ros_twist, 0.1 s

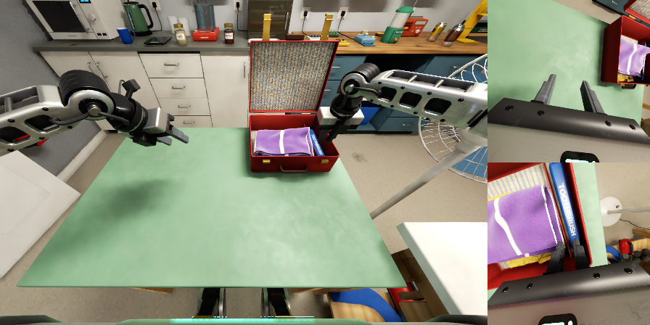R 539 -276 102, 16 -4 -99, -4 -100 4, 18. L 472 193 161, 45 -31 -84, -15 -95 27, 48. Base. Head 0 49. Camera 118 0 465, 66 0 -75, 0 -100 0

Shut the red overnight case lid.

right_twist: {linear: {x: 0.071, y: 0.050, z: 0.010}, angular: {x: 0.03, y: -0.29, z: 0.06}}
right_gripper: {position: 0.010}
left_twist: {linear: {x: 0.000, y: 0.000, z: 0.000}, angular: {x: 0.00, y: 0.00, z: 0.00}}
left_gripper: {position: 0.048}
cmd_vel: {linear: {x: 0.000, y: 0.000}, angular: {z: 0.00}}
head: {pan: 0.00, tilt: 0.00}
